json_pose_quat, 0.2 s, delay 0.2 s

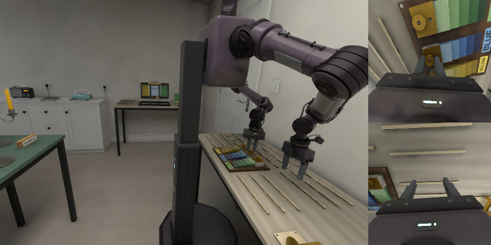R 303 -282 95, 0 0 -100, 6 -100 0, 69. L 287 8 60, 0 0 -100, -95 32 0, 23. Base. Camera -266 -824 478, 16 95 -28, 99 -15 4
{"right": {"position": [0.303, -0.282, 0.095], "rotation": [0.001, 1.000, 0.029, 0.000], "gripper": 0.069}, "left": {"position": [0.287, 0.008, 0.060], "rotation": [0.002, 0.584, -0.812, 0.000], "gripper": 0.023}, "base": [0.000, 0.000, 0.000]}

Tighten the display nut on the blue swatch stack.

{"right": {"rotation": [0.001, 1.000, 0.028, 0.001]}, "left": {"rotation": [0.000, 0.173, -0.985, -0.001], "gripper": 0.013}}
